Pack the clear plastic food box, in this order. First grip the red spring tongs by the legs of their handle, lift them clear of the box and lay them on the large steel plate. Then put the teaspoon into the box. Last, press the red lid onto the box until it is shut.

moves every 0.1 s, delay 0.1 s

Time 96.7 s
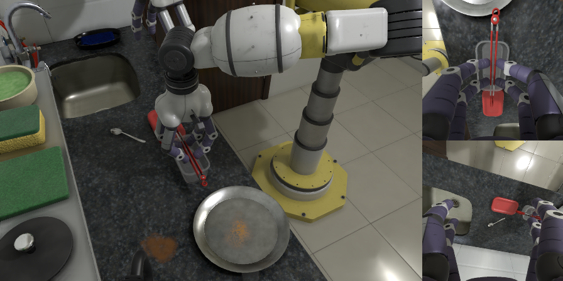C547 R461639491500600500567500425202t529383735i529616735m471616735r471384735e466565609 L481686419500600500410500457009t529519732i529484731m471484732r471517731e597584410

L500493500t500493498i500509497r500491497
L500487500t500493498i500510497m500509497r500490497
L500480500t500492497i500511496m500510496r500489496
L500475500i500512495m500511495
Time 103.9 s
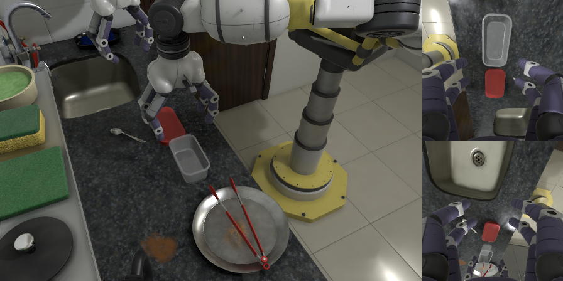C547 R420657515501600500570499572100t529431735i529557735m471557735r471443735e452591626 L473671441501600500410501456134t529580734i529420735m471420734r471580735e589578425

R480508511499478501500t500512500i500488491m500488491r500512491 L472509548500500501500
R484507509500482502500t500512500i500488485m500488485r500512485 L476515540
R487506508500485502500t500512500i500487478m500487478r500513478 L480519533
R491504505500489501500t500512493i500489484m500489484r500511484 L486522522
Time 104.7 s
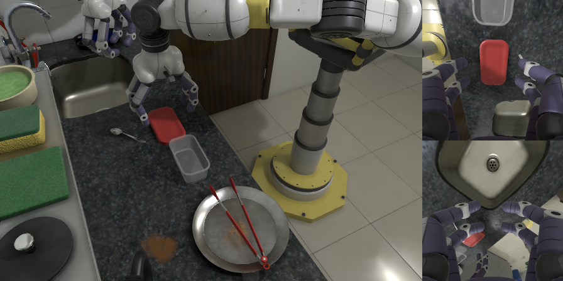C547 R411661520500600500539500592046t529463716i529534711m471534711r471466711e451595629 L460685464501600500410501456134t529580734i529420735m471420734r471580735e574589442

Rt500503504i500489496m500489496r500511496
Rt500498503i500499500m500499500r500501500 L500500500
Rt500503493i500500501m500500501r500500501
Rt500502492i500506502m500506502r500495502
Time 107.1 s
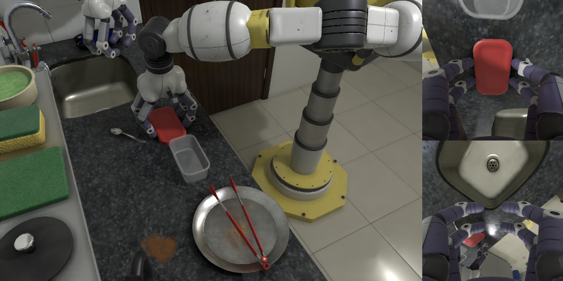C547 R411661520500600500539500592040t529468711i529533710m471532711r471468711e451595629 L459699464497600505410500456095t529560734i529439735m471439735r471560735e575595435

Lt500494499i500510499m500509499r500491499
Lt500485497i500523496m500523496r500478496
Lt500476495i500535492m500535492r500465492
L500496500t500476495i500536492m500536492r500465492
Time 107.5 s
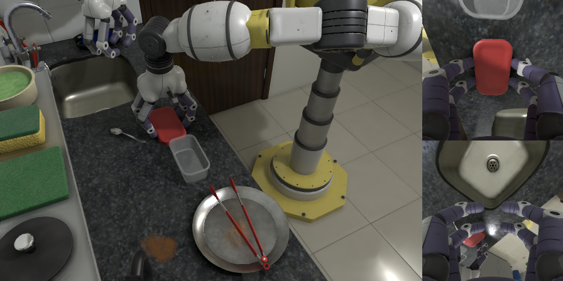C547 R411661520500600500539500592040t529468711i529533710m471532711r471468711e451595629 L459699464497600505410500456091t529558734i529441734m471441734r471558734e575595435

L500486500499500499500m500535493
L500473500497500498500
L499461502494500497500
L499456502493500497500
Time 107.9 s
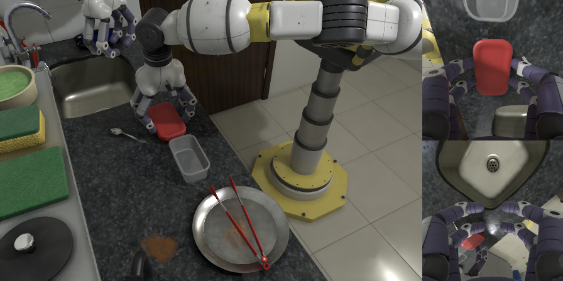C547 R411661520500600500539500592040t529468711i529533710m471532711r471468711e451595629 L459689464499600501410500456091t529558734i529441734m471442734r471558734e575591440

L499460502494500497500
L500473500495500497500
L500487501
hold
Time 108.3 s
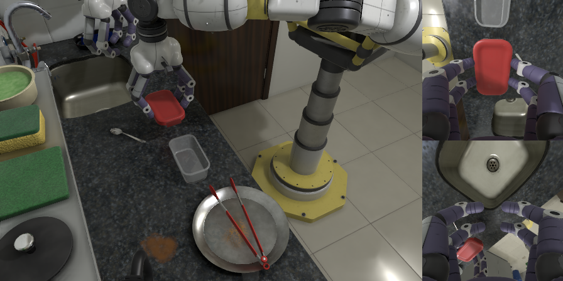C547 R411661520500600500539500592040t529468711i529533710m471532711r471468711e451595629 L459676464503600495410500456091t529558734i529441734m471442734r471558734e573586447

hold
L500501499
R502500496 L502499495
R506503484 L508494485e510489489
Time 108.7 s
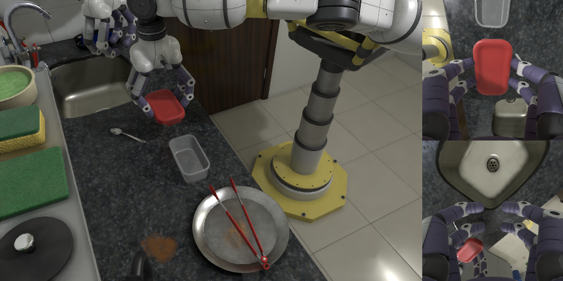C547 R411661519500600500539500592040t529468711i529533710m471532711r471468711e451595629 L460677463503600494410500456091t529558734i529441734m471442734r471558734e573586447

R512506470500500501500e502496478 L516490471
R519509456500500502500e503496467 L523487457
R523510447499500502500e504497460 L528490447
R524512443499500502500 L530494443
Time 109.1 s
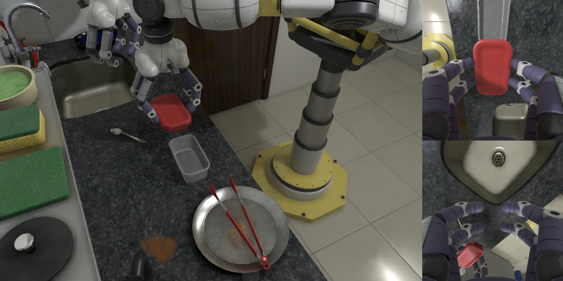C547 R418664503499600499539501592040t529468711i529533710m471532711r471468711e452594616 L468672448502600494410499456091t529558734i529441734m471442734r471558734e582579435

R524513443499500502500 L532497441
R525512442498500503500 L533499442
R523512443 L531500444
R523514445498499502500 L530499444e531495467
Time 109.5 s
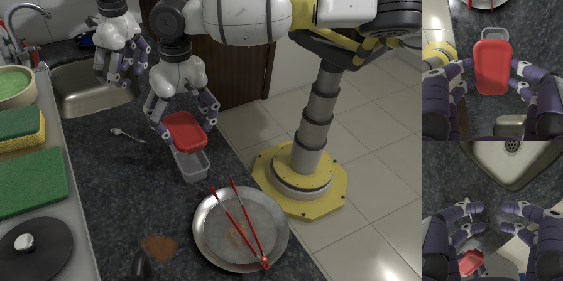C547 R428669479496600499540503592040t529468711i529533710m471532711r471468711e456595595 L482672424502600494410499456091t529558734i529441734m471442734r471558734e596576417

R523519445498499502500 L531499442e531496469
R522524449498500503500 L531499443e532498471
R519529456 L531500445e530501472
R514531464 L529500445e529501475
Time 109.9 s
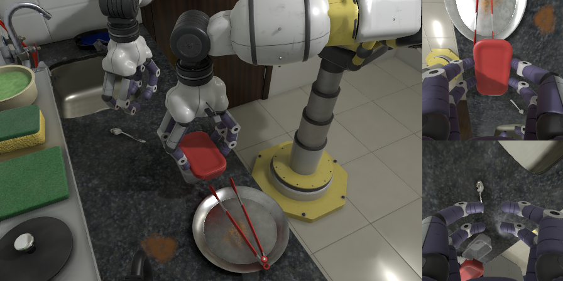C547 R437679458494600498539504592040t529468711i529533710m471532711r471468711e462600575 L495672400502600495410500456091t529558734i529441734m471442734r471558734e610575403

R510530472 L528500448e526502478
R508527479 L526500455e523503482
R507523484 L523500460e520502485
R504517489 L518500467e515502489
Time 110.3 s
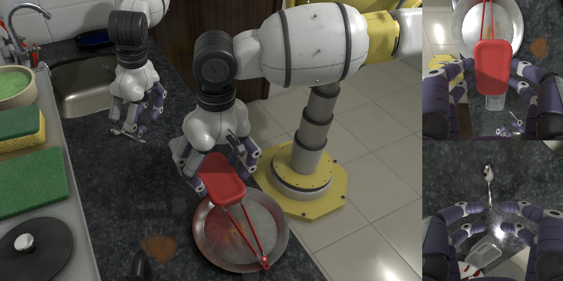C547 R441690448494600498539504592040t529468711i529533710m471532711r471468711e465606566 L506672380502600495410500456091t529558734i529441734m471442734r471558734e621576395

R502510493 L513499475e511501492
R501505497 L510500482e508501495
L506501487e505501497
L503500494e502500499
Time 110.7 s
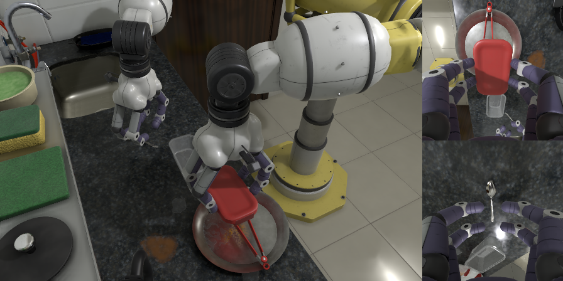C547 R442693446493600497539505592040t529468711i529533710m471532711r471468711e466607565 L510672371503600495410500456091t529558734i529441734m471442734r471558734e625577392

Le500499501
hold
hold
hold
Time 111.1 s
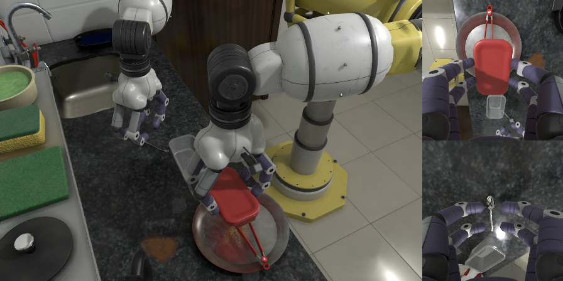C547 R442693446493600497539506592040t529468711i529533710m471532711r471468711e466607565 L511672371503600494410500456091t529558734i529441734m471442734r471558734e625577392

R507501496t500505500i500497500m500496500r500504500
R515502491500500499500t500506500i500495500m500495500r500505500
R524504485501499499500m500495500r500505500
R526504483501499499500t500503500i500495500m500495500r500505500
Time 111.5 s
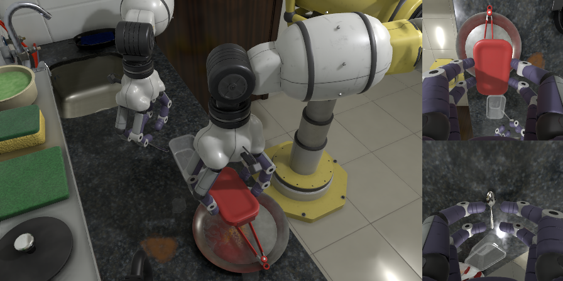C547 R447694442495600497539505592030t529473711i529529710m471528711r471472711e467608562 L511672371503600494410500456091t529558734i529441734m471442734r471558734e624577392

R524507486t500502500i500495500
R517510490500500499500t500497500i500500501m500499500r500501500
R509517495501500498500t500501498i500496498m500496498r500504498
R502521498501500497500t500502500i500499500m500499500r500501500
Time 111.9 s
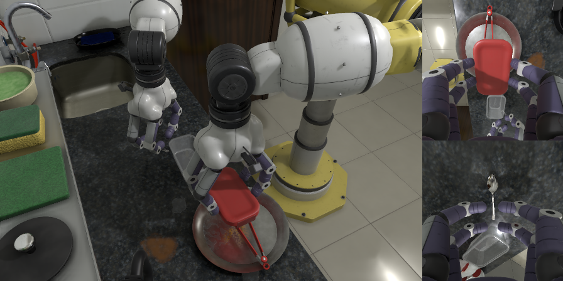C547 R455698438496600498539503592028t529473710i529526711m471525710r471475710e470610557 L511672371503600494410500456091t529558734i529441734m471442734r471558734e624577392

R500520500501500497500t500503499i500496498m500496498r500504498
R500515500501500497500t500504498i500493497m500493497r500507497
R501511500t500500501i500500501m500501501r500499501
R500510500
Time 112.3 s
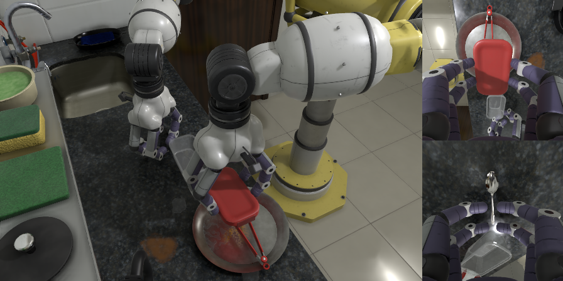C547 R455705438500600500539500592018t529477709i529520708m471519708r471480708e471615554 L511672371503600494410500456091t529558734i529441734m471442734r471558734e624577392

R499507500
R500504500
L500500500
R500502500
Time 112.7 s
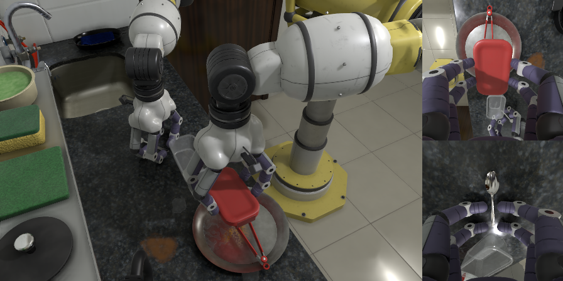C547 R455707438500600500539500592022t529476711i529524711m471524710r471476710e471616555 L511672371503600494410500456091t529558734i529441734m471442734r471558734e625577392

Ri500501500
hold
Rt500505500i500495500m500495500r500505500
Ri500495500
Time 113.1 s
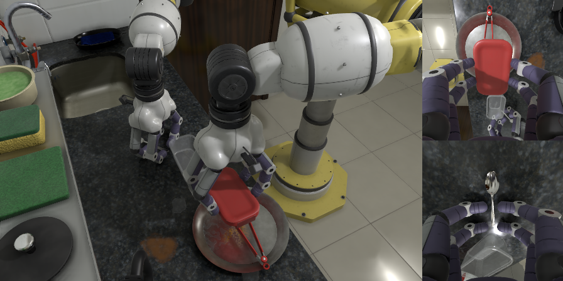C547 R455707438500600500539500592021t529477711i529523710m471523710r471477710e471616555 L511672371503600494410500456091t529558734i529441734m471442734r471558734e625577392

hold
Rt500503500i500495500m500495500r500505500
Rt500503500i500495500r500505500
Rt500503500m500496500
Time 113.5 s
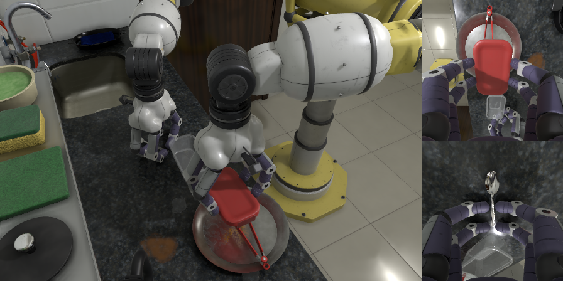C547 R455707438500600500539500592009t529482710i529517710m471517710r471483710e471616555 L511672371503600494410500456091t529558734i529441734m471442734r471558734e625577392

Rt500504500i500495500m500496500r500504500
Rt500504500i500496500m500496500r500504500
Rt500504500i500496500m500496500r500504500
Rt500498500i500501500m500500501r500500501
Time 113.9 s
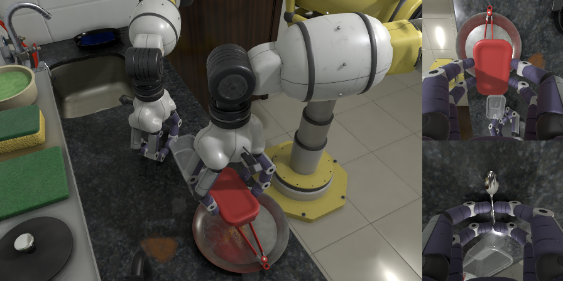C547 R455707438500600500539500592002t529486711i529513711m471513710r471487710e471616555 L511672371503600494410500456091t529558734i529441734m471442734r471558734e625577392

Rt500503498i500494497m500494497r500505497
Rt500507495i500488493m500488493r500512493
Rt500511494i500483490m500483490r500517490
Ri500485491
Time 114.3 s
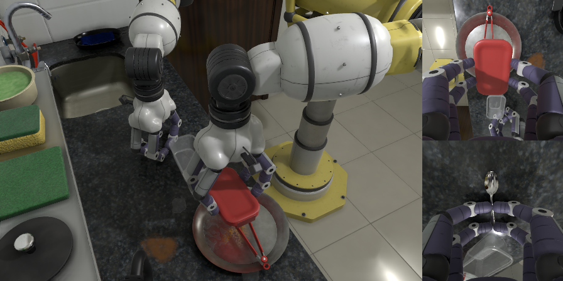C547 R455707438500600500539500592000t529487709i529511709m471513710r471487710e471616555 L511672371503600494410500456091t529558734i529441734m471442734r471558734e625577392

R500501500
R500498500i500488495r500518489
R500495500i500489496m500484490
R500491500t500507496i500491497m500485491r500517489
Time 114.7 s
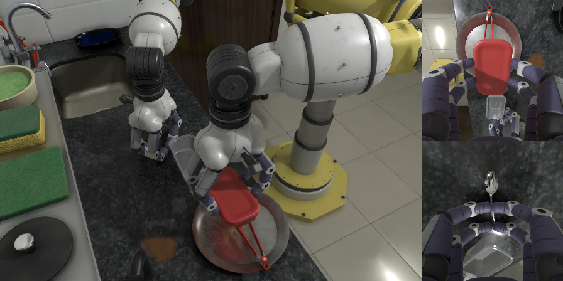C547 R455705438499600500539500592000t529489708i529509708m471513710r471487711e471615555 L511672371503600494410500456091t529558734i529441734m471442734r471558734e625577392

R500488501499500500500
R500483500498500502500
R501479500498500503500
R501477500499500503500
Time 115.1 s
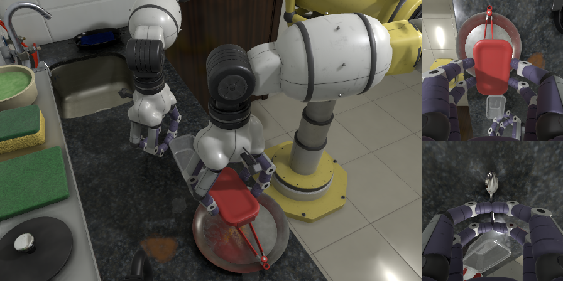C547 R455699438497600498539503592000t529489708i529509708m471513710r471487711e470611557 L511672371503600494410500456091t529558734i529441734m471442734r471558734e624577392

R499479500499500503500
R499487500499500502500t500505497m500486491r500517488
R500496501
hold
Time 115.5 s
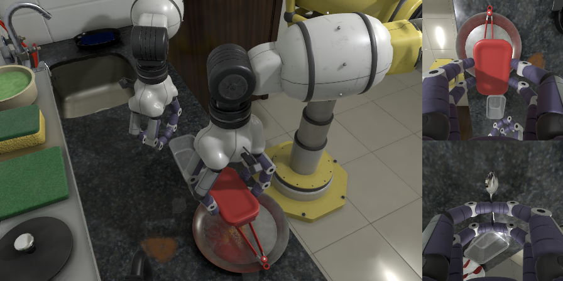C547 R455693438493600496538506592000t529489709i529509708m471513710r471487711e470607558 L511672371503600494410500456091t529558734i529441734m471442734r471558734e625577392

R500500500
R501498499
R503489497499502499500e502493500
R506477494497506497500t500504498i500492497e502489501
